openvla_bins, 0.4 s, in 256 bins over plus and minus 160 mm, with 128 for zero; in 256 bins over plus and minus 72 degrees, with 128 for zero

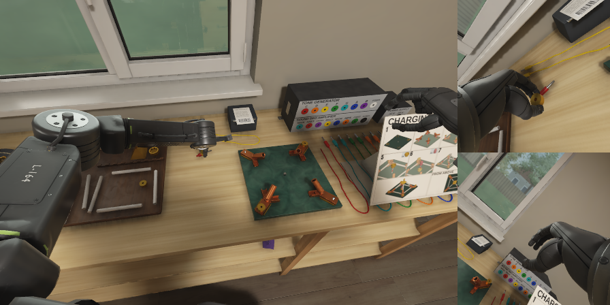R 349 -77 416, -19 5 98, -22 -98 1, 28, tips 13 19 105, 20 59 105, 5 60 105, -8 34 55, -18 33 50. L -95 -2 749, 0 67 74, 37 69 -62, 18, tips 12 -23 104, 20 -55 105, 6 -53 105, -8 -36 47, -19 -35 43. Base. Head 8 48. Camera 629, 0 -67 -74

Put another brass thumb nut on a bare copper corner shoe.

128 128 128 128 128 128 89 128 128 128 128 128 128 128 128 128 128 128 128 128 128 128 128 128 128 128 128 128 11 128 128 128 128 128 128 128 128 128 128 128 128 128 128 128 150 84 133 128 128
